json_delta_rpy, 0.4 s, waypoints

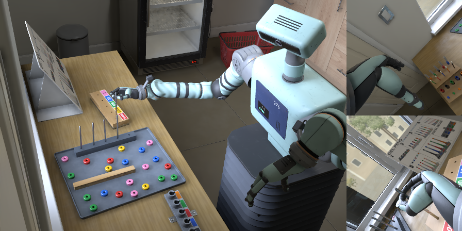R 523 -459 139, 78 61 12, 62 -77 -13, 0, tips 15 31 89, 16 44 91, 6 38 53. L 404 389 426, 0 0 -100, -100 0 0, 81, tips 13 10 103, 18 -89 104, 3 -90 105. Base. Camera 889 870 1137, -34 -71 -62, -92 39 6

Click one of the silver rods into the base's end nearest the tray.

{"right": {"position": {"x": -0.1, "y": 0.1, "z": -8.3}, "rotation": {"roll": 0.0, "pitch": 0.1, "yaw": -0.1}, "grip": 0.01, "thumb": {"thumb_x": 2.1, "thumb_y": 9.3, "thumb_z": -4.3}, "index": {"index_x": 1.6, "index_y": -7.6, "index_z": -5.5}, "middle": {"middle_x": 0.0, "middle_y": 0.0, "middle_z": -0.1}}, "left": {"position": {"x": -0.3, "y": -0.7, "z": 0.5}, "rotation": {"roll": -0.1, "pitch": 0.0, "yaw": 0.0}}, "base": {"forward": 0.1, "left": 0.4, "turn_left": 0.0}}
